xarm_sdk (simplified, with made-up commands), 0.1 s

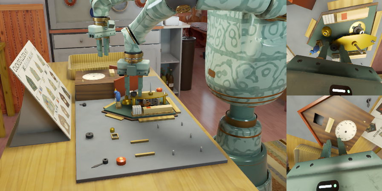R 539 -249 175, 0 0 -100, 83 56 0, 21. L 454 0 81, 1 0 -100, -93 37 -1, 34. Base. Camera 641 1027 475, -20 -91 -36, -98 21 -1
right.set_servo_cartesian([539.0, -249.4, 174.6, 179.9, 0.0, 124.4])
right.set_gripper_position(165)
left.set_servo_cartesian([454.1, 0.3, 80.6, -179.6, 0.0, -111.6])
left.set_gripper_position(265)
base.move(0.0, 0.0, 0.0)

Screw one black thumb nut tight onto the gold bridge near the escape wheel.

right.set_servo_cartesian([539.1, -249.2, 174.6, 179.9, 0.0, 124.4])
left.set_servo_cartesian([454.2, 1.1, 80.4, -179.6, 0.0, -111.6])
left.set_gripper_position(234)
base.move(0.0, 0.1, 0.0)
